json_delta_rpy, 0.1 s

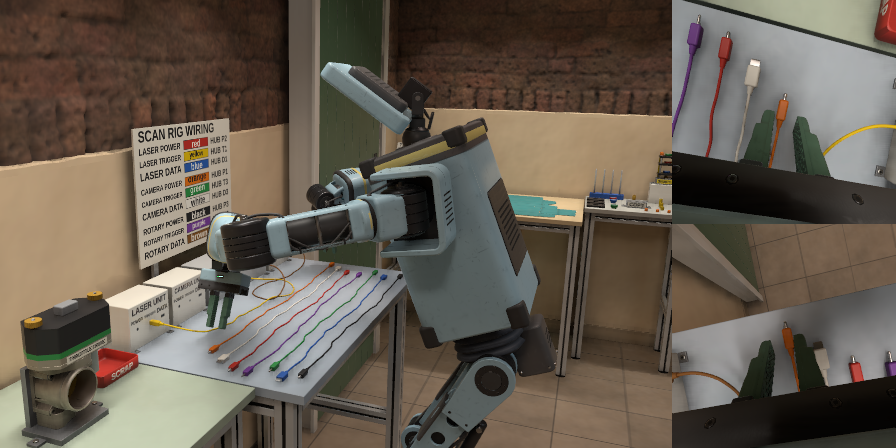R 476 -398 885, 0 -42 -91, -100 0 0, 22. L 474 318 885, -1 43 -90, 100 0 -1, 22. Base. Camera -290 1531 1454, 35 -91 -23, -93 -36 1

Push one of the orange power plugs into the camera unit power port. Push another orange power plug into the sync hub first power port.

{"right": {"position": {"x": -0.8, "y": -1.6, "z": -10.7}}, "left": {"position": {"x": 0.0, "y": 3.0, "z": -10.8}, "rotation": {"roll": -0.2, "pitch": -0.1, "yaw": 0.0}}}
